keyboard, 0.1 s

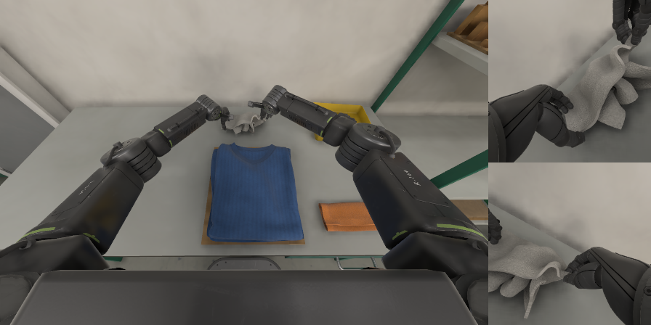R 80 484 584, -17 98 6, 18 -3 98, 2, tips 14 45 103, 18 59 105, 4 61 105, -11 55 102, -23 57 91. L -84 517 590, 10 99 8, -14 9 -99, 43, tips 12 -11 105, 18 -67 106, 3 -67 105, -11 -67 102, -23 -69 92. Base. Head 0 54. Camera 682, 0 82 58, 100 0 0

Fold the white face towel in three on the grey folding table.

R> x2 L> f2
